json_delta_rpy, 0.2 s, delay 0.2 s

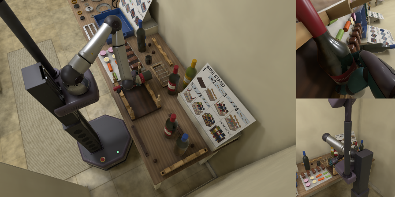R 432 42 72, 53 0 -85, 1 100 1, 76, tips 15 7 125, 20 100 126, 4 95 125, -12 95 122, -27 95 107. Base. Camera 165 -731 1255, 20 44 -87, 90 -45 -2

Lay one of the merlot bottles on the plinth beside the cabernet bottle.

{"arm": {"grip": 0.85, "thumb": {"thumb_x": 0.0, "thumb_y": -1.0, "thumb_z": 0.1}, "index": {"index_x": -0.6, "index_y": -5.1, "index_z": -0.2}}}
